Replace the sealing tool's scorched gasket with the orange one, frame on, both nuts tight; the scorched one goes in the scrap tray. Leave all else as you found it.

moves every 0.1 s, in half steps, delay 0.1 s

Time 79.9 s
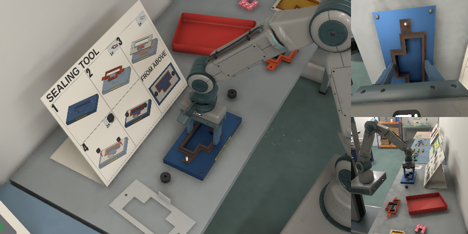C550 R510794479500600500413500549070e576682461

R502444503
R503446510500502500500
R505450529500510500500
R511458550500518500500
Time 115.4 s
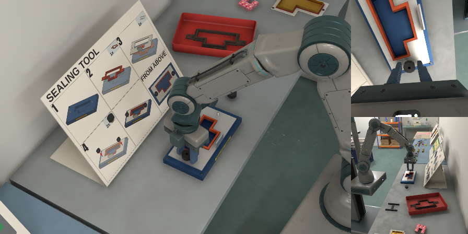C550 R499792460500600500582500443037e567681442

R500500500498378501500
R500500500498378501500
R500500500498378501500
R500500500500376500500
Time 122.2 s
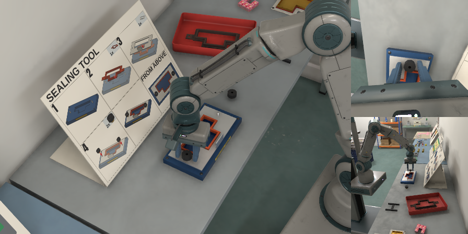C550 R499792460500600500400500505037e571684462

R500500500498378501500
R500500500500378503500
R500500500500386503500e506516543
R500500500500428500500
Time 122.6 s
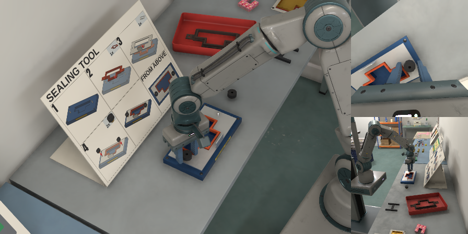C550 R499792460500600500432500427037e572687470

R500500503500472500500
hold
hold
R500500500500552500484
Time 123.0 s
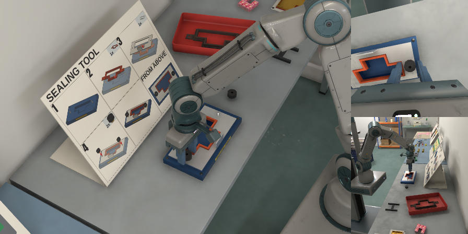C550 R499792460500600500442500419037e573687472

R500502497499600498500
R500500497500622497500
R502500499500624497500
R502502499500624497500
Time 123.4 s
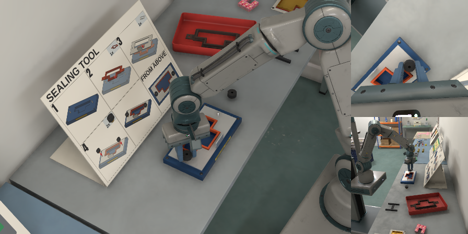C550 R499792460500600500401500485026e571684464

R502502499500622497500
R502502499500622497500
R502502499500622497500
R502502499500622497500
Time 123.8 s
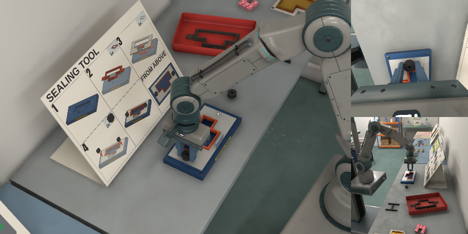C550 R499792460499600500426500568026e570683456

R500502500500624497500
R500502500500624497500
R500502500500622497500
R500502500500622500500
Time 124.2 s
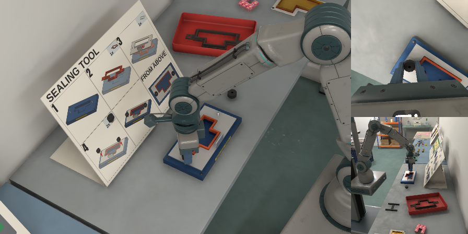C550 R499792460500600500507500600026e569682451

R500502500502624499500
R500502500502624499500
R500502500502622499500e496500488
R501502502502622499500
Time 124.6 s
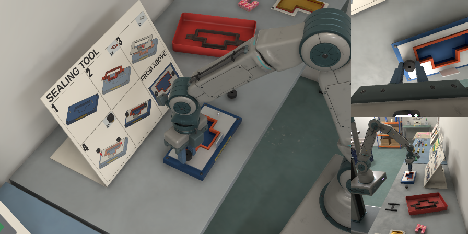C550 R499792460500600500582500557026e568682447

R501502502502622499500
R501504502502624499500
R501504502502624499500
R501504502502622499500
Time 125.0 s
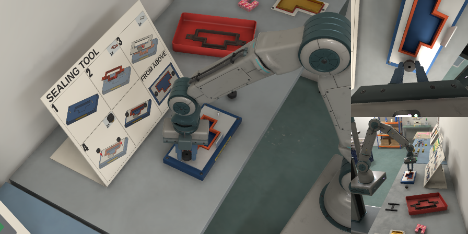C550 R499792460500600500596501471026e567681443

R501504502502622499500
R501504502502624499500
R503504500502608499514
R503504500500524500511
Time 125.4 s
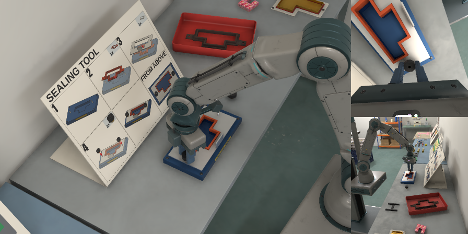C550 R499792460500600500548500412031e566681440

R501500502500432500500
R500498503500386500500
R500500500500378500500
R500500500498376501500
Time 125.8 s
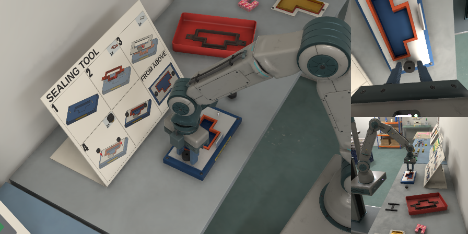C550 R499793460500600501588500452037e567681442

R500500500497376500500
R500500500499378498500
R500500500500378500500
R500498500498376501500
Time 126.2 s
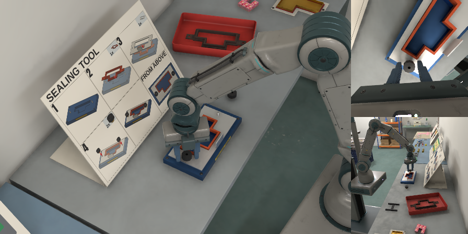C550 R499793460500600500596500528037e567682445

R500498500498376501500
R500500500498378501500
R500500500498378501500
R500500500500378500500
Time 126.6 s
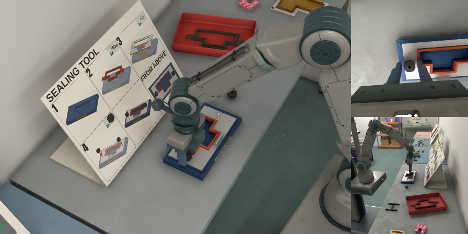C550 R499793460500600500527500596037e569682450

R500500500500378500500
R500500500498376501500e506504531
R501500502498376501500
R501500502498378501500
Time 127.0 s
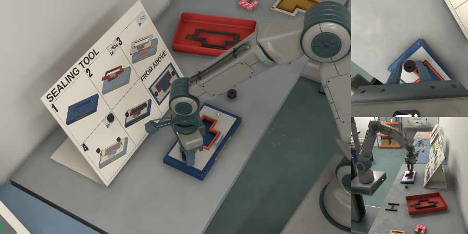C550 R499793460500600500442500581037e570683456

R500500500500378500500
R500498500500378503500
R500500500500378503500
R500500500498378501500
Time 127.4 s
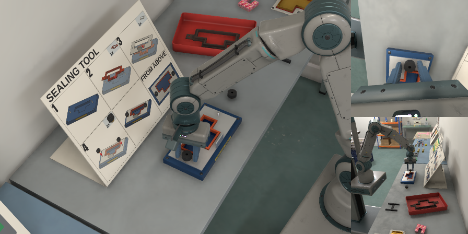C550 R499793460500600500400500506037e571684462

R500500500500376500500
R500498500498376501500
R500498500500386503500
R498500501500428503500
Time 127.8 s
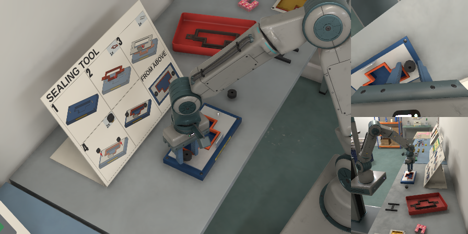C550 R499793460500600500432500427037e572687470

R500500500500472500500
hold
hold
R500500500500544500475
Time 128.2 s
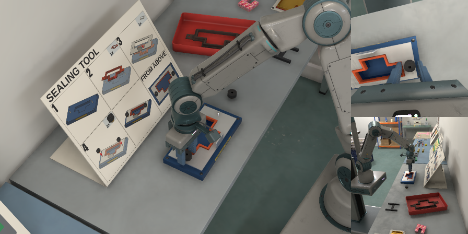C550 R499793460500600500442500419037e572687471

R500502500500588500500
R502500499502606499500
R502502499500606497500
R502502499500606497500
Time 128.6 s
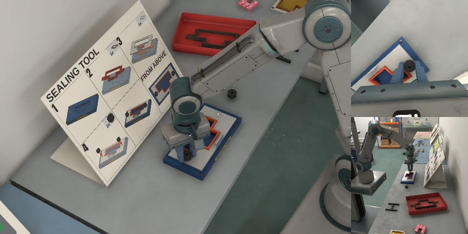C550 R499793460499600500406499465026e572685466

R503502500500606497500
R503502500500606497500
R503502500500606497500
R502502499499606496500
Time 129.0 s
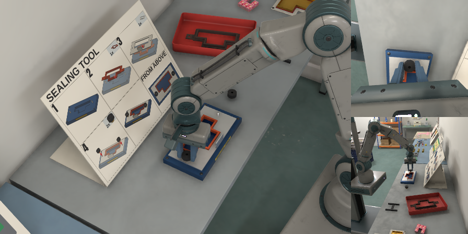C550 R499793460499600500413499549026e571683457

R502502499499606496500
R502502499499606496500
R502502499498606497500e494500489
R502504499499606498500
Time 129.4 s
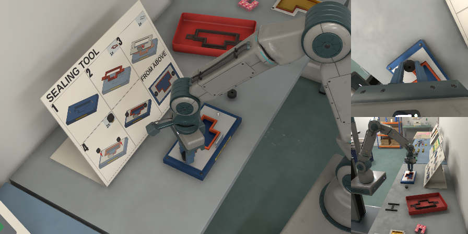C550 R499793460499600501473499596026e570682453

R502504499499606498500
R502504499499608498500
R501504502499606498500
R501504502499606498500
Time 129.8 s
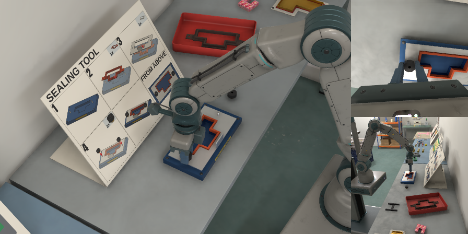C550 R499792460499600501540500592026e569682450

R501504502499606498500
R503504500499606498500
R503504500499606498500
R503504500499606498500
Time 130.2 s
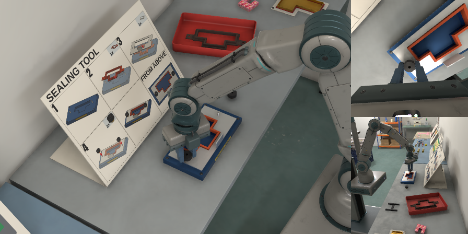C550 R499792460499600501596501529026e568681445

R503504500499608498500
R503504500499606498500
R503504500499604498500
R503504500499588498500
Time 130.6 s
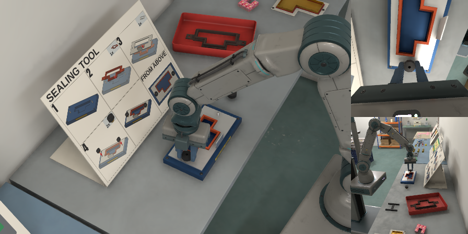C550 R499792460499600501589501454026e567681442

R503504500499572498500
R503504500499564498500
R503504500499562498500
R503504500499562498500
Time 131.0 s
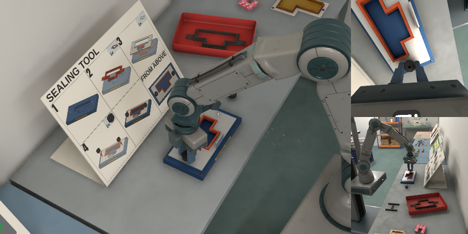C550 R499792460499600501557501418026e566681439

R503504500499560498500
R503504500499546498500
R503504500499532498500
R503504500499524498500
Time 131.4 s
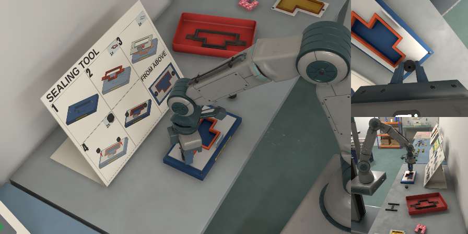C550 R499792460499600501527501404026e566681438

R500500500500494500500
hold
hold
hold
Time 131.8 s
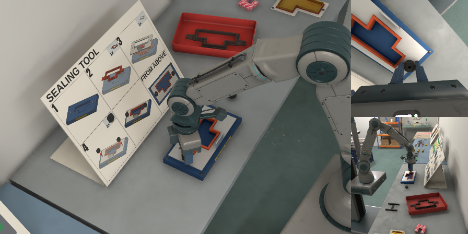C550 R499792460499600501528501404026e566681438

hold
R500500500500496500514
hold
hold
hold
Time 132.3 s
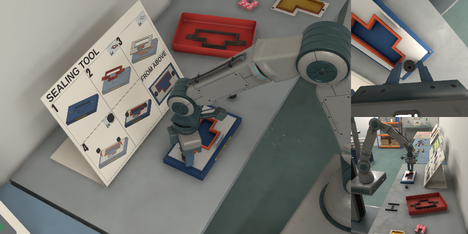C550 R499793460499600501530501404040e566681438

R500494500500494500500
R500480500500474500500
R502466503500448500500
R505456509500424500500
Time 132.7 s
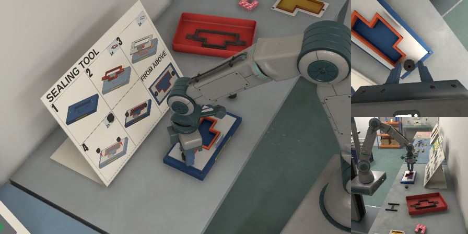C550 R499791460499600501537501407040e567681438

R511458524500408500504
R527476550500402500500
R540494573499402498500
R547506585499400498500
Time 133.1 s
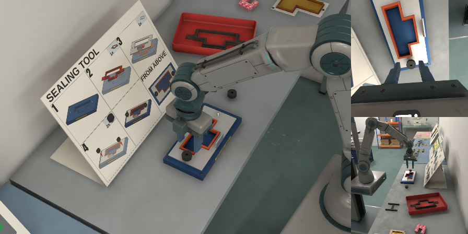C550 R503783467499600501589501454044e574679442

R548508590500400500500
R548508590500400500500
R548508590500398500500
R548510587500398500500
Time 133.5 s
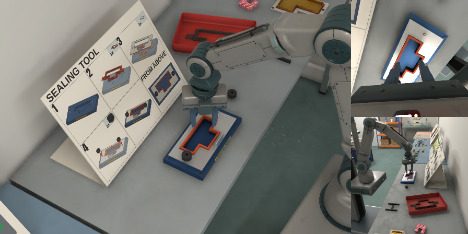C550 R513785486499600500597501525044e577679449

R548508587500400500500
R549508588500400500500
R547510588500400500500
R547510585500404500500
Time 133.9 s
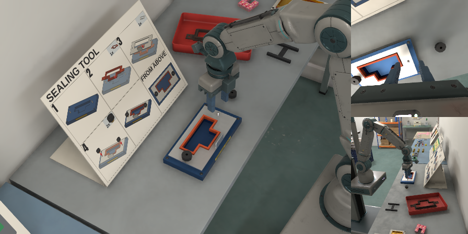C550 R523787504499600500555501583044e578680458

R541506575500414500500
R533504558500434500500
R520504538501454502500
R509502518501478502500
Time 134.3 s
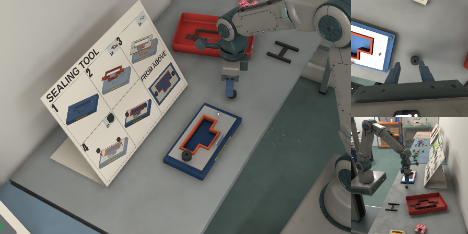C550 R531788518500600499507501600044e580682464

hold
R500500500502500499500
hold
R500500500
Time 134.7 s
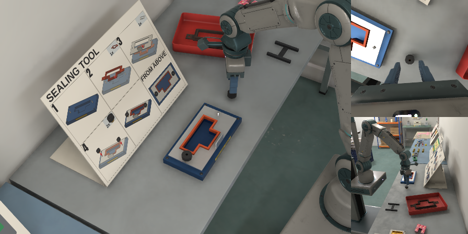C550 R532788520500600500497500600044e580682465

R500506500
R500524500
R502542499
R503548500
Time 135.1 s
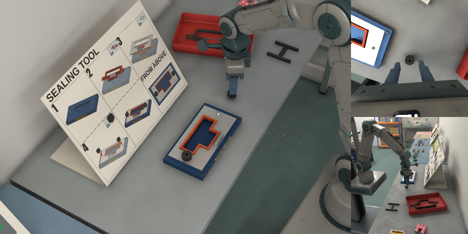C550 R532791520500600500497500600044e579683467

R501540502
R500522500
hold
hold
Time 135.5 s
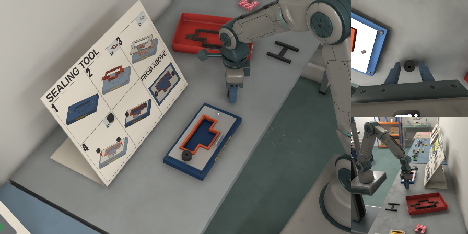C550 R532798520500600500497500600044e577685469

R501498502500500500477
hold
hold
hold
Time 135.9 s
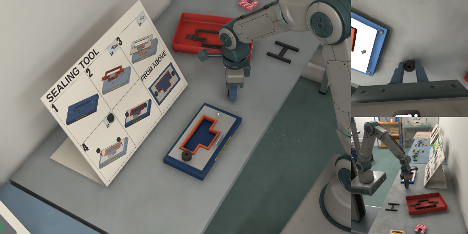C550 R532798520500600500497500600026e577685469

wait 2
R500488500500474500500
R500474500498448501500
R500460500498422501500
R498454497500406500500
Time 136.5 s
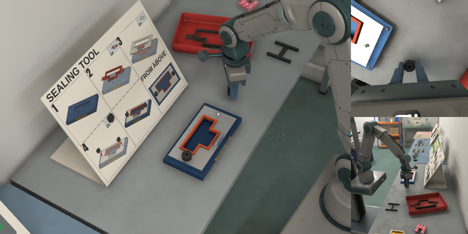C550 R532795520500600500472500596026e580684469

R495452491500398500500
R491456482500396500500
R480470462498394501500
R470482442498394501500
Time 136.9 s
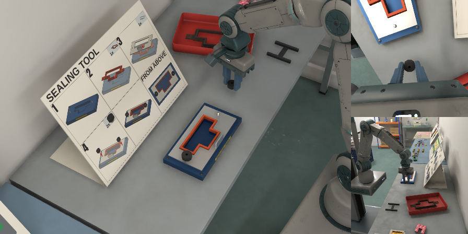C550 R531785518501600500414500552026e585681466

R462492426498396501500
R458498421500396503500
R466510435500398503500
R478518456500404500500
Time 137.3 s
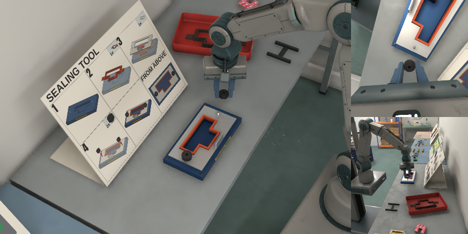C550 R523784502500600500403500478026e585680462

R490522480500422500500
R497520492498444501500
R500512500498472501500
hold
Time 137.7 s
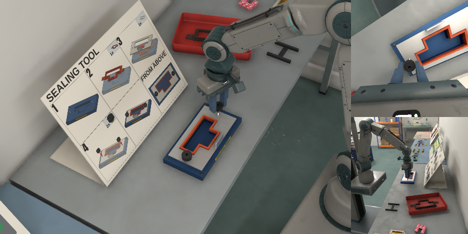C550 R521788498500600500426500433026e585681465

hold
R500498500500500500500
hold
R500500500
R502504499
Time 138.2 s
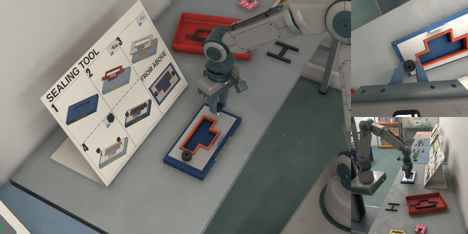C550 R521788498500600500427500432026e585681465

R502508499
R502510499
R500510500
R500510500
